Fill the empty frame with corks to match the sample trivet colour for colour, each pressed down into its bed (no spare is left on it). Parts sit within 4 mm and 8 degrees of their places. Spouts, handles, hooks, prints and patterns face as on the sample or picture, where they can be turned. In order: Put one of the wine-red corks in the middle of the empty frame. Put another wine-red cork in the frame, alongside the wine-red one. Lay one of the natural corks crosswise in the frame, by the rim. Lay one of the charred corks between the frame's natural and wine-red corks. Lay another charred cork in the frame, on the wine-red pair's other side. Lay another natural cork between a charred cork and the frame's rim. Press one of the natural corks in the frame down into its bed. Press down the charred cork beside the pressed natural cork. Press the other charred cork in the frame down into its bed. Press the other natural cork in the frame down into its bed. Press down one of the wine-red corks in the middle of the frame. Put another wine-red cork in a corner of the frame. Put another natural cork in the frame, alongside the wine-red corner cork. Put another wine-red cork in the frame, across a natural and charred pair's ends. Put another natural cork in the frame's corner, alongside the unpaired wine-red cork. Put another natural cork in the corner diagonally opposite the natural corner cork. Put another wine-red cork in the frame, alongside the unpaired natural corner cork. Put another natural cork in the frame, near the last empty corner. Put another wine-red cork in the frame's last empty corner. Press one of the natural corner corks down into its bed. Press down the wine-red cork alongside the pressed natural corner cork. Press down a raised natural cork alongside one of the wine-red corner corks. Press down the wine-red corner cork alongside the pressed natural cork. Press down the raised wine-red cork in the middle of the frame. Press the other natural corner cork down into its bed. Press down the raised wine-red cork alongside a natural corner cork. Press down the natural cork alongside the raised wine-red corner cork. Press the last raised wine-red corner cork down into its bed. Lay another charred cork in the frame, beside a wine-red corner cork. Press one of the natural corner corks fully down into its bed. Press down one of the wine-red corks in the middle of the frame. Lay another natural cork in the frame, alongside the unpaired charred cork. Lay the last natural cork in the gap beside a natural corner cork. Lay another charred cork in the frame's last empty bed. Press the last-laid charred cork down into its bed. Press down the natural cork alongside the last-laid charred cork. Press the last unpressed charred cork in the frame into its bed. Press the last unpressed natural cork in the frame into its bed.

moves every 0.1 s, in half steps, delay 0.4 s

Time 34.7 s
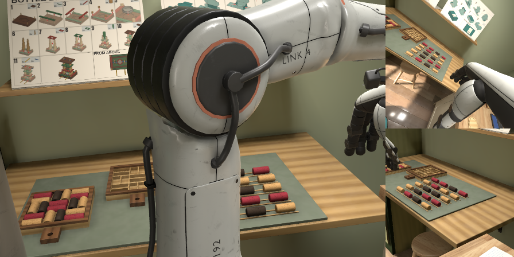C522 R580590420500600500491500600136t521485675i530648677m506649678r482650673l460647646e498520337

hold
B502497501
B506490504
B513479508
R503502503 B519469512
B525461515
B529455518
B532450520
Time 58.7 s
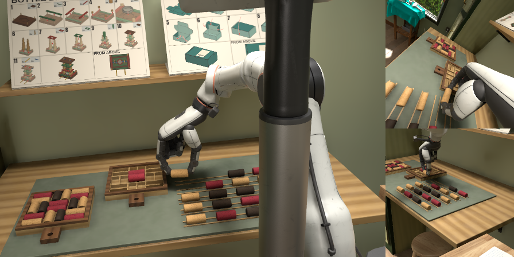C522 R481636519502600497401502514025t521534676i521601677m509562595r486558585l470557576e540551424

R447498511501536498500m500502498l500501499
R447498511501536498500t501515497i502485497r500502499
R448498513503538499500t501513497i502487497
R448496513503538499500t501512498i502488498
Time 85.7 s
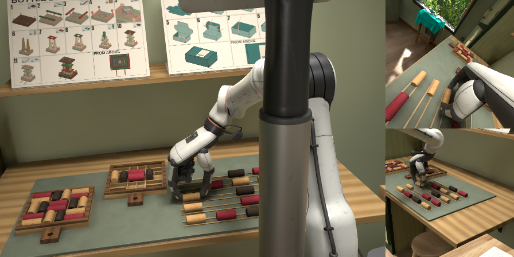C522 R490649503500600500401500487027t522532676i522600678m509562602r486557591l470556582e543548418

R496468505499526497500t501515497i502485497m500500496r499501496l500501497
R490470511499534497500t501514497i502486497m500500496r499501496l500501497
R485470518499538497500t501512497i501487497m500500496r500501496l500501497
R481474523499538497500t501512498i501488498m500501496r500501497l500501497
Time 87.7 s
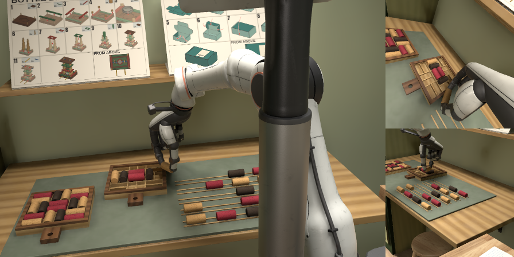C522 R471635527503599490447510585028t521533676i522600678m509564589r485561579l469559572e536548415

R483500524501530496500
R485500518501524496500t501510498i502489498
R491502514501518498500t501509498i501490498
hold
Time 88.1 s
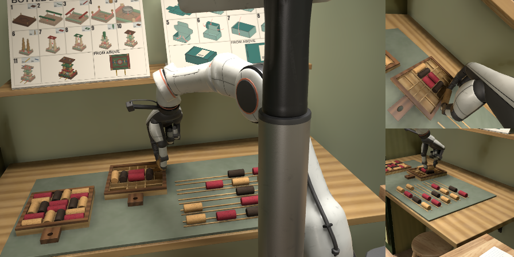C522 R466636533501599488473512596028t521532676i521600678m509564589r485561579l469559572e530551421

R502498501
Rt501512498i501488498
Rt501514498i501487497
Rt501515497i501486497
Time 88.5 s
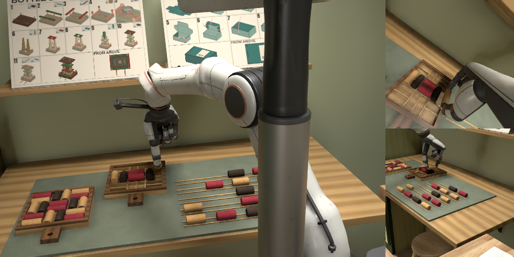C522 R463636537501599488490512599028t521532676i522600678m509564589r485561579l469559572e525555425

Ri502485497
R501502498t501513498i502487498
R501526498500502500500
R500550500500504500500t500512498i501488498
R500544500t501511498i501489498
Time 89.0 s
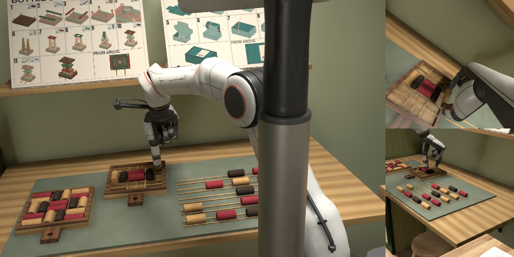C522 R463636537501599488490512599028t521532676i521600678m509564589r485561579l469559572e525555425

R500522500t501509499i501491498
R502506501504500501500t501507499i501493499
R502502505506500500500t500506499i501494499m500500501
Rr500500501l501499501
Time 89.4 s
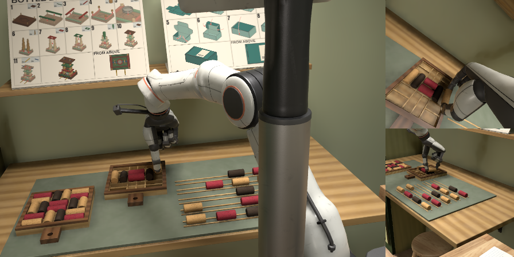C522 R463642537501599488491512599028t521532676i522600678m509564589r485561579l469559572e524556426

Rt500506499i500495499m500500502r500500502l501499502
hold
Rt500507499i500494499
R503498499502500501500t501506499i501495499
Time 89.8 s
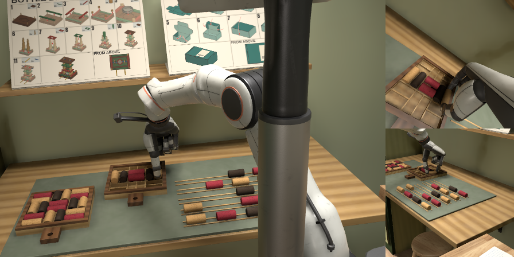C522 R463646538501599490492510599029t521531677i522600678m509564589r485561579l469559572e524556426

R503500497510502502500t500502500i500498500
R505500493518502502500t500499500i500501500
R503500492t500499500i500502500
Rt500498500i500502500
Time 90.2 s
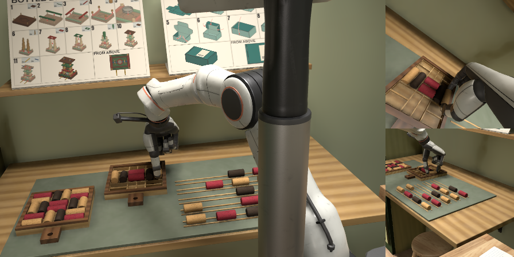C522 R462646538501600490491510599029t521531677i521600678m509564591r486560581l469559574e524556426

Rt500498500i500502500
R503494499t500495500i500506500m500499502r500499501l500499501
R505470493502498501500t500494500i500507500m500499507r500499502l500499502
R508448490502496501500t500496500m500500508r501496505l501496505
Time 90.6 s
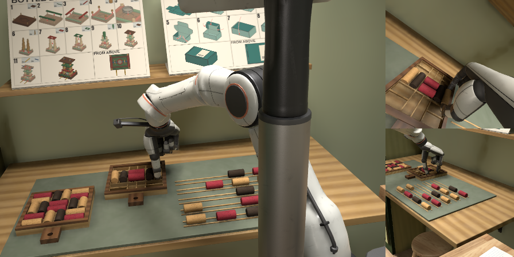C522 R463646538500600499492501600032t521529677i521602678m509564591r486560582l469559574e525554423

R515456488503486499500t501499500m500500509r500498509l501498507
R526480488501474498500m500499507l501499506
R534494487501466498500m500499505l500501504
R540494485503462499500r500500503l501500503
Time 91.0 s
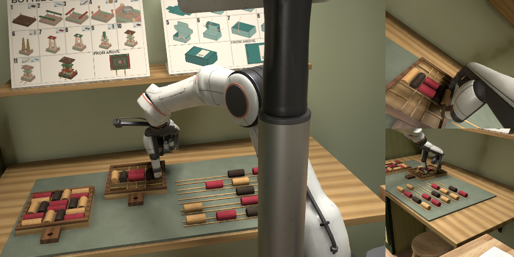C522 R463642538500600500491500600040t521524677i521608678m509563596r486559583l469557575e527552420

R540496483503462499500m500500502
R540496485503462499500r500500502
R540498485503462499500r500500501
R540498483502462501500
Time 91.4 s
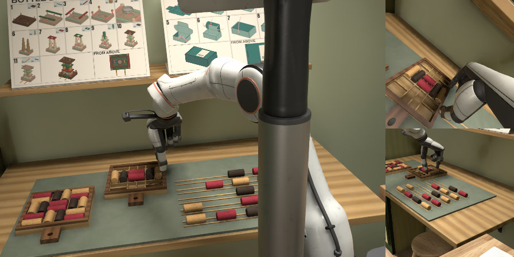C522 R468638535502600501471499596040t522524677i521609678m509562604r486557591l469556583e533549416

R540498483500462500500
R540498483501462498500
R540498483501462498500
R540498483501462498500
